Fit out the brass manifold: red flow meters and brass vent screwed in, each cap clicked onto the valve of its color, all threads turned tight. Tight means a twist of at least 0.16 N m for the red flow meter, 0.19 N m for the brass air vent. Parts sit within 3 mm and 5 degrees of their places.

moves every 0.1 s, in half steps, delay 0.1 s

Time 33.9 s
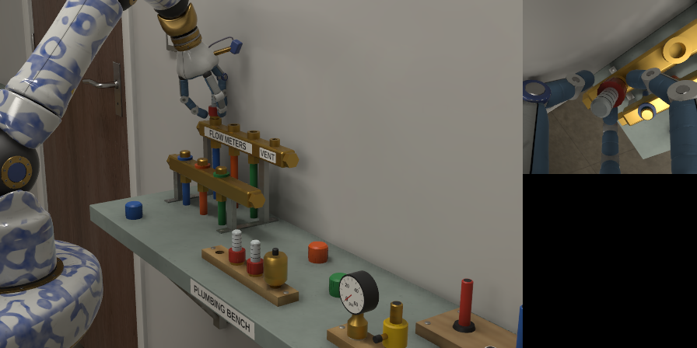C516 R478583666533592521450536421038t500473647i524514646m477514647e442513573

R500504500501504501500t500505500i496498500m505496499
R500502500501508501500t500505500m505497500
R500500500504510501500t500505500i496498500m504497500
R501500499508522506500t500505500i496498500m499500500
R501500499513536510500t500505500i496498500
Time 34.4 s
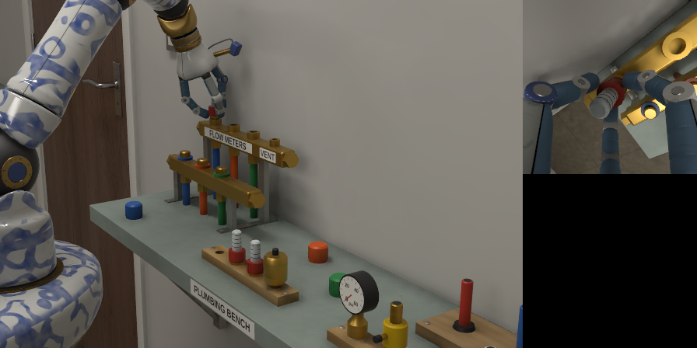C516 R478584666533592521444537426028t500480647i520512646m481512647e442513573

R500500500522564515500t500500499i499499500
R500500500531588520500t500504498i495497498m508495498
R497500500535600525500t500507496i490495495m512493495
R499500501536602526500t500511495i484494492m515491493
R499500501536602526500t500512495i482495492m515491492
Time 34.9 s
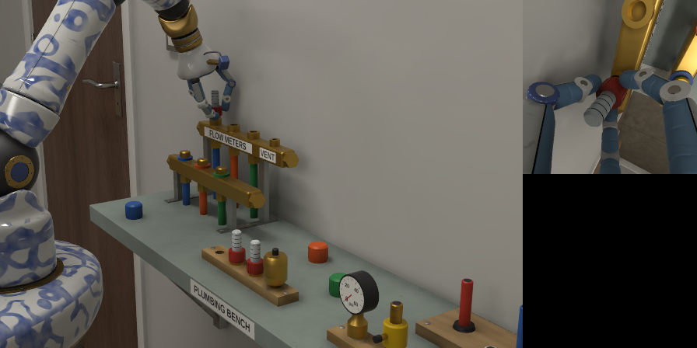C516 R478584666533592521407535490024t500482646i520508646m482511646e439512574

R499498501538602525500t500512495i481496492m515490492
R499498504536602523500i481499493
R499500504536602523500i480500493m514489491
R499500504538602525500t500510495i480501493
R500500506538600525500i479503493m515488491
